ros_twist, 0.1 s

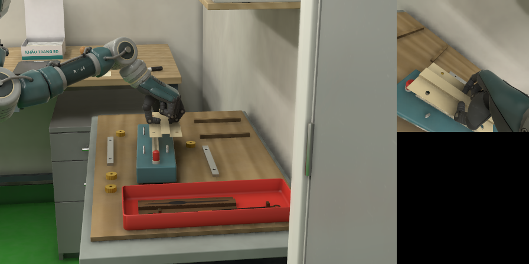R 506 -192 96, 3 2 -100, 100 0 3, 9, tips 17 28 107, 18 60 108, 6 45 62, -10 42 56, -22 41 51. Base. Camera 415 -1785 623, 10 94 -32, 99 -11 0

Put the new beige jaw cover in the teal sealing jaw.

twist: {linear: {x: -0.053, y: -0.054, z: -0.063}, angular: {x: 0.00, y: 0.00, z: 0.00}}
gripper: {position: 0.000}
thumb: {thumb_x: 0.000, thumb_y: 0.000, thumb_z: 0.000}
index: {index_x: 0.000, index_y: 0.000, index_z: 0.000}
middle: {middle_x: 0.000, middle_y: 0.000, middle_z: 0.000}
ring: {ring_x: 0.000, ring_y: 0.000, ring_z: 0.000}
little: {little_x: 0.000, little_y: 0.000, little_z: 0.000}
cmd_vel: {linear: {x: 0.000, y: 0.000}, angular: {z: 0.00}}
